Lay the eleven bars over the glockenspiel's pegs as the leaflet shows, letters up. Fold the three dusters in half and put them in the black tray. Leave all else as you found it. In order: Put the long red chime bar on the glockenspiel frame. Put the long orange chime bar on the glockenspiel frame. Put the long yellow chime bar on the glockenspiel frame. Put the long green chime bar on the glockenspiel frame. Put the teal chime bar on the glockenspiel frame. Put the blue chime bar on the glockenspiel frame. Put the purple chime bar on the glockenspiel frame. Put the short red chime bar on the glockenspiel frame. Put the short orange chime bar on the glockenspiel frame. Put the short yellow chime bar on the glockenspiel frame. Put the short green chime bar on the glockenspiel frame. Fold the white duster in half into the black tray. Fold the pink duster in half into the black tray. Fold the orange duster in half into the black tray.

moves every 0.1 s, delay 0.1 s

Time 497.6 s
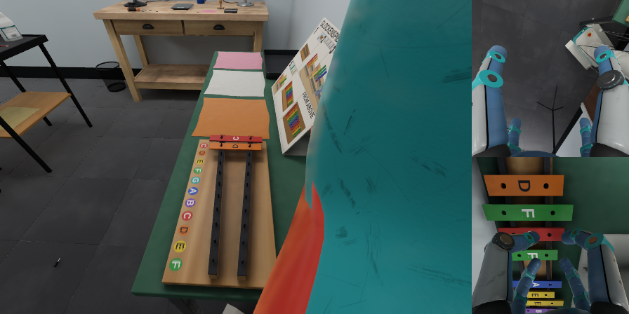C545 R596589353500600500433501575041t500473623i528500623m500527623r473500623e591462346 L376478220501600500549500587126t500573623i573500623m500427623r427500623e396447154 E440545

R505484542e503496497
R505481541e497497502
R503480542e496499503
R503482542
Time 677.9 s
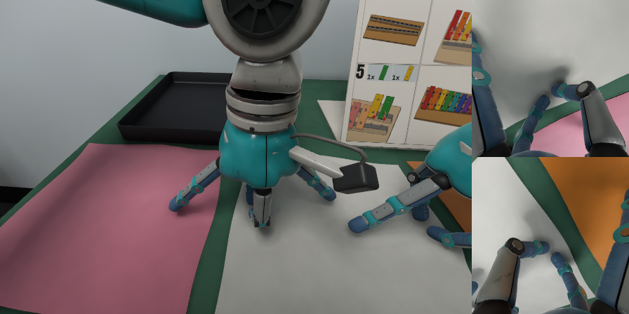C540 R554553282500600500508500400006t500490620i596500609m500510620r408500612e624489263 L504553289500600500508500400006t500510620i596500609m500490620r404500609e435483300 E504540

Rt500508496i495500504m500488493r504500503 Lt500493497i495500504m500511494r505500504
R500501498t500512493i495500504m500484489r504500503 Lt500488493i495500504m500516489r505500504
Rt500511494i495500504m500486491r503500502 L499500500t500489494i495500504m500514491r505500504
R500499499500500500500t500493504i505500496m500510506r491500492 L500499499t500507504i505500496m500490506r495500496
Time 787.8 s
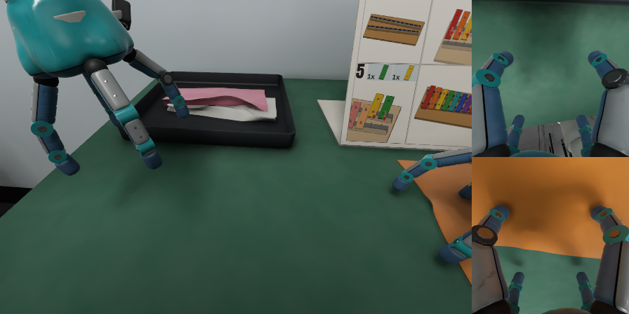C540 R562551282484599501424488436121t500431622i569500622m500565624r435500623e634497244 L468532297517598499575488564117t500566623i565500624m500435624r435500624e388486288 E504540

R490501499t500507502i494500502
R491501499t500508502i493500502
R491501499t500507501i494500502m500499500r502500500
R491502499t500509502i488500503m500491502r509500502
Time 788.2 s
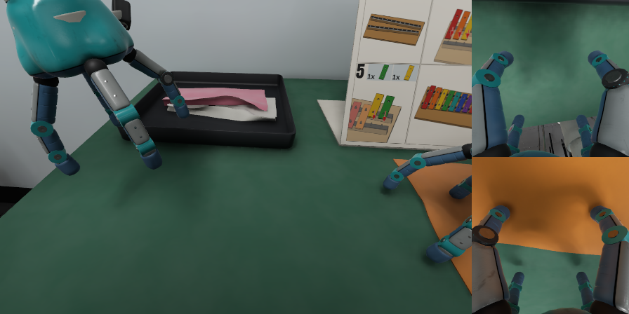C540 R559551282484599501424488436120t500431623i568500623m500565624r435500623e632499246 L468532297517598499575488564117t500566623i565500624m500435624r435500624e388486288 E504540

R490502499t500513502i481500503m500484502r517500502
R490501500t500514503i479500503m500483502r517500502
R490501500t500511502i484500503m500491501r509500501
R490502500t500507501i490500501m500499500r501500500
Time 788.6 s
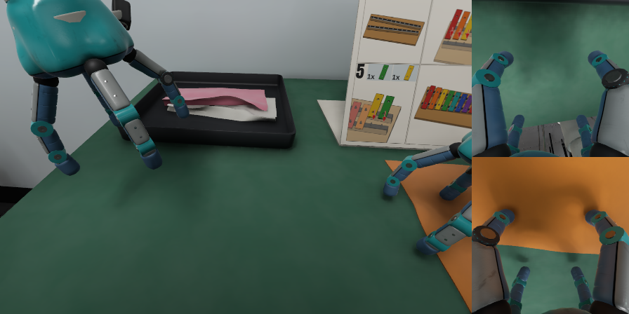C540 R556551282484599501424488436099t500438624i560500624m500550626r450500625e630500249 L468532297517598499575488564117t500566623i565500624m500435624r435500624e388486288 E504540

R490502499t500505500i495500500m500504499r496500499
R490501499t500503500i496500500r495500499
R490501499t500503500i496500500r497500499
R492501500t500504500i496500500m500502499r499500499
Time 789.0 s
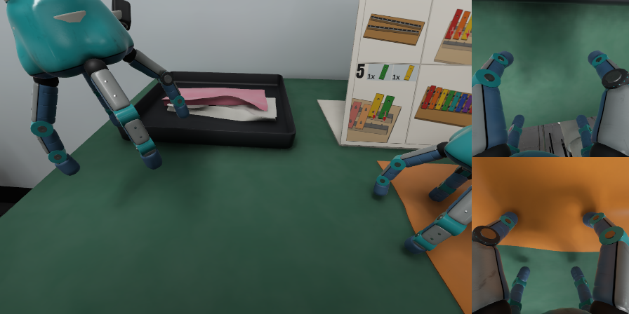C540 R553551282484599500425488435099t500441624i559500624m500553625r447500625e627502251 L468532297517598499575488564117t500566623i565500624m500435624r435500624e388486288 E504540

R493501500m500501499r499500499
R493501500i496500500
R494501499t500503500
R496501499
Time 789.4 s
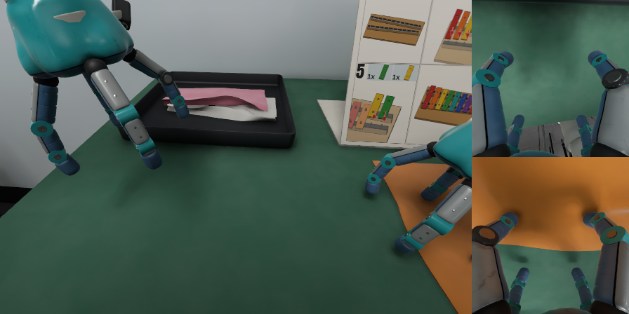C540 R551551283483599500425488436099t500441623i559500623m500554624r447500624e626503253 L468532297517598499575488564117t500566623i565500624m500435624r435500624e388486288 E504540

hold
Rm500501499
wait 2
R497501499
R496502499
R495502499
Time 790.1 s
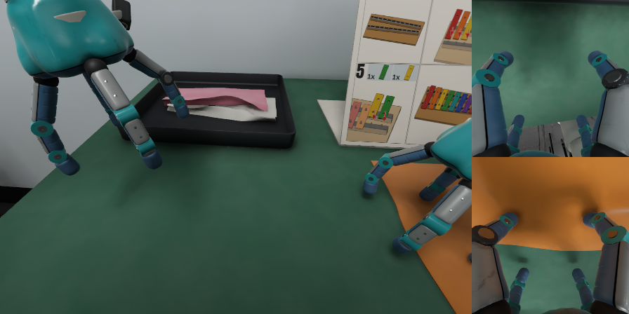C540 R550551283484599500425488436100t500441623i559500623m500554623r446500624e625503253 L468532297517598499575488564117t500566623i565500624m500435624r435500624e388486288 E504540

R494502500
R493502500
R491501500
R490501499
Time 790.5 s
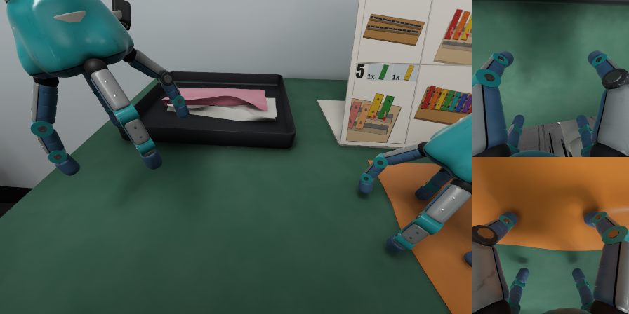C540 R548551283484599500424488436101t500441623i560500623m500555623r446500624e624504255 L468532297517598499575488564117t500566623i565500624m500435624r435500624e388486288 E504540

R490501499
R490501499
R491501500
R491501500
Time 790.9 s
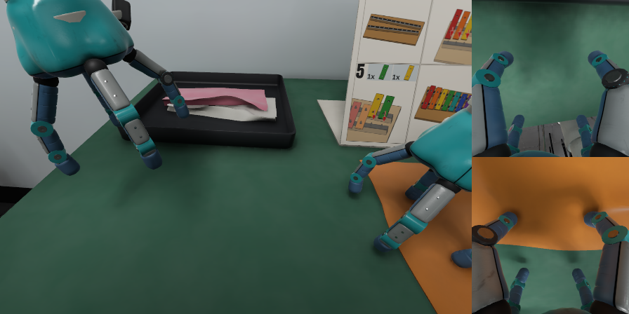C540 R545551283484599500424488436101t500441623i560500623m500555623r446500624e621505257 L468532297517598499575488564117t500566623i565500624m500435624r435500624e388486288 E504540

R491501500
R491501500
R490501500
R490501500
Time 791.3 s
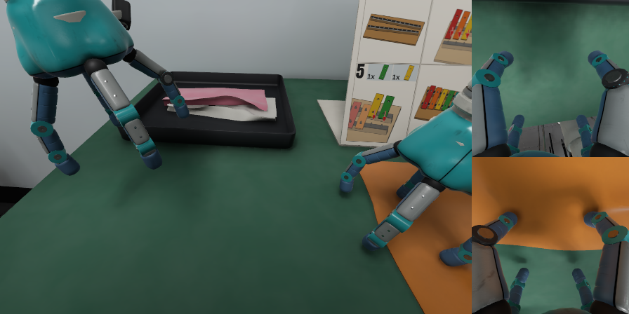C540 R543551283484599500424488436101t500441623i560500623m500555623r446500624e620506258 L468532297517598499575488564117t500566623i565500624m500435624r435500624e388486288 E504540

R491501500
R491501499
R491501499
R491501499
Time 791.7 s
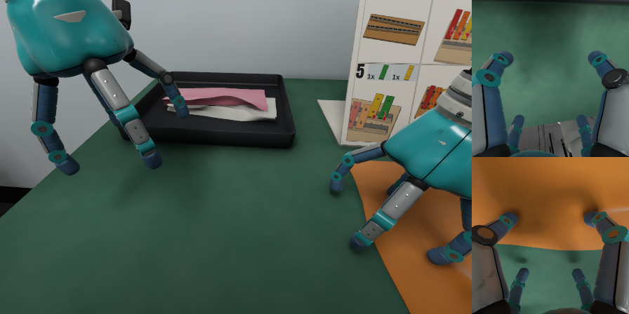C540 R539551284483599500425488436101t500441623i560500623m500555623r446500624e617507260 L468532297517598499575488564117t500566623i565500624m500435624r435500624e388486288 E504540

R491501500
R490501500
R490501500
R491501500
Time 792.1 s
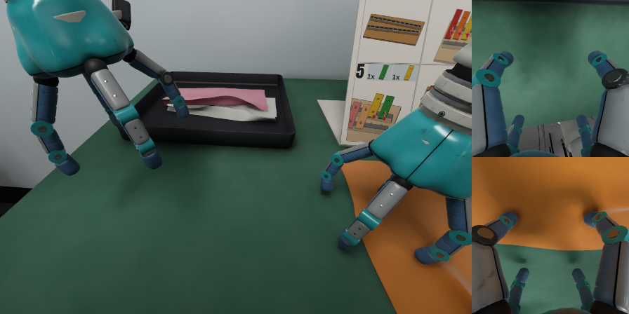C540 R536551284484599500425488436101t500441623i560500623m500555623r446500624e614508262 L468532297517598499575488564117t500566623i565500624m500435624r435500624e388486288 E504540

R491501500
R491501499
R491501499
R491501500
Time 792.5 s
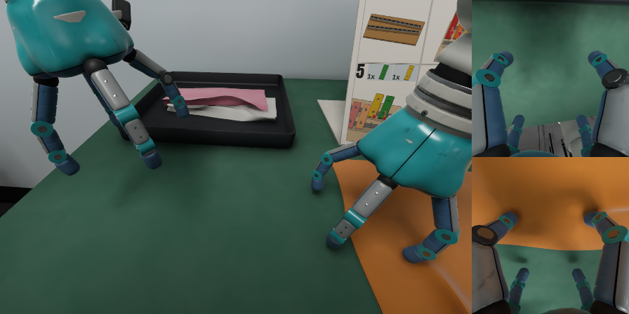C540 R533551284483599500425488436101t500441623i560500623m500555623r446500624e611509264 L468532297517598499575488564117t500566623i565500624m500435624r435500624e388486288 E504540

R492501500
R493501499
R495502499
R496502499
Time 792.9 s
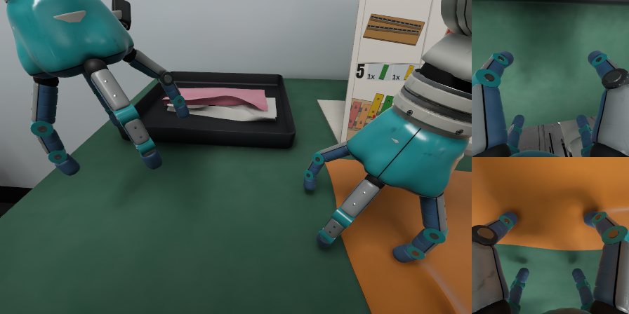C540 R531551284484599500425488436101t500440623i560500623m500555623r446500624e609509265 L468532297517598499575488564117t500566623i565500624m500435624r435500624e388486288 E504540

hold
hold
hold
R497499499 L504499499
R498495499 L510500498
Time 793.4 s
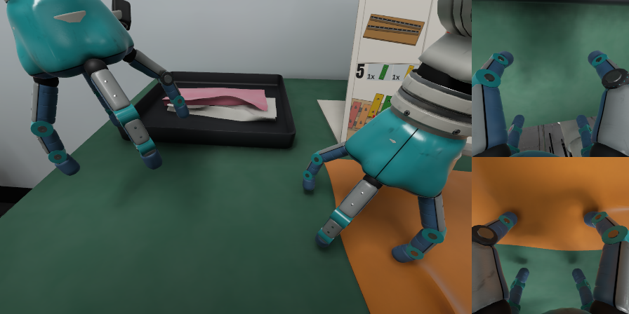C540 R531551284484599500424488436101t500441623i560500623m500555623r446500624e609509266 L468532297517598499575488564117t500566623i565500624m500435624r435500624e389487288 E504540

R501491499501500501500 L515501497
R504487499501500501500t500498500i503500500m500505500r494500499 L520501496
R510488498501500501500t500491499i509500499m500511500r488500499 L526501495
R516491497t500491500i509500500 L530501495500501500500
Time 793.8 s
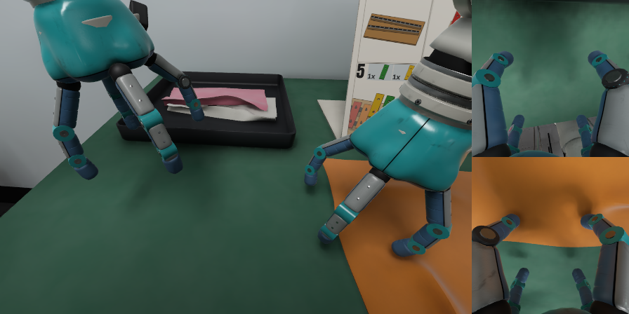C540 R531548284483598501425487435098t500444624i556500624m500555623r446500624e610508266 L474532296517598498575488564117t500566623i565500624m500435624r435500624e394488291 E504540

R519494496500501501500 L532502494
R519496496i503500500r497500500 L532503494
R520497496500501500500 L532503493
R520497496 L532503493500501500500
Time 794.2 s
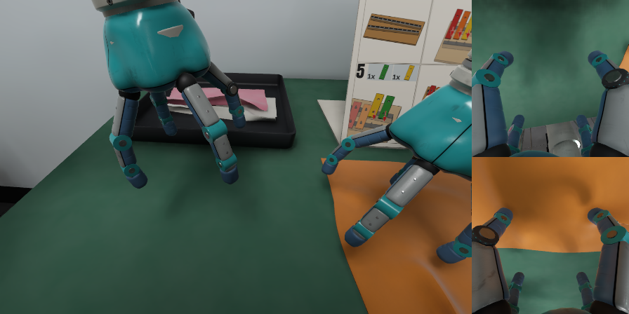C540 R539545283481598502424487436117t500435623i565500623m500565623r435500623e617505261 L488534294517598498576488564117t500566623i565500624m500435624r435500624e407490295 E504540

R520497496500501500500 L532503494
R520498496 L532504493
R520498495 L532504493
R520498495500501500500 L532504493
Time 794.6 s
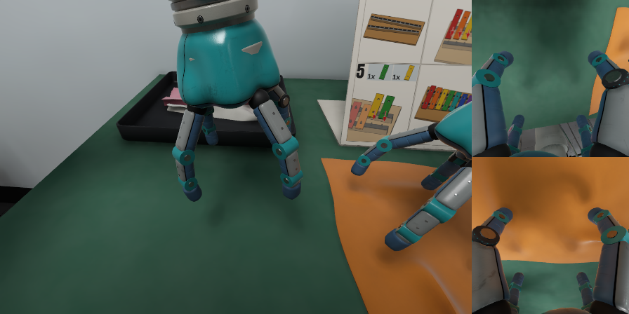C540 R549545281482598502423487437117t500434623i565500623m500565623r434500623e627501253 L504536291517599498577488563117t500566623i565500624m500435624r435500624e425492298 E504540

R520498496 L531504492501501500500
R520498496 L531504492
R520499496500501500500 L531504492500501499500
R520499495 L532504492
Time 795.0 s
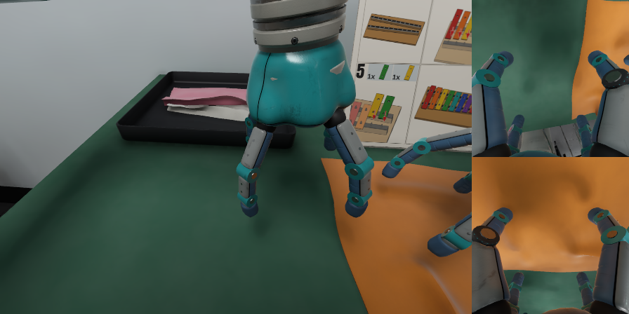C540 R556544280482598502423487438117t500434623i565500623m500565623r434500623e632497248 L516538289517599498577488562117t500566623i565500624m500435624r435500624e436493297 E504540

R520498495 L531505492500501500500
R520499496 L531506492
R519502496500501500500 L531507493
R518504496 L530508494501501499500
